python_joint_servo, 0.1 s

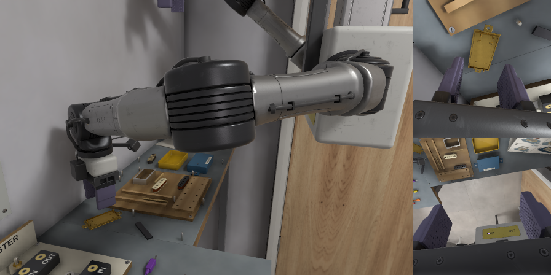R joints 129 4 -94 62 -55 107 -118, 500 30 488, 0 0 -100, 0 -100 0, 94. L joints 91 55 -105 91 91 -76 -88, 552 366 61, 0 0 -100, -83 56 0, 49. Torso joints 307. Base. Camera 211 849 381, 20 -93 -31, -97 -22 3
right.servo_j([2.249, 0.068, -1.635, 1.080, -0.952, 1.863, -2.058])
right.gripper.move(0.094)
left.servo_j([1.593, 0.966, -1.833, 1.592, 1.581, -1.327, -1.540])
left.gripper.move(0.049)
torso.move(0.307)
base.move(0.000, 0.000, 0.000)

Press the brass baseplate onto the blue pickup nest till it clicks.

right.servo_j([2.247, 0.068, -1.635, 1.083, -0.953, 1.861, -2.056])
left.servo_j([1.543, 0.956, -1.840, 1.575, 1.551, -1.276, -1.557])
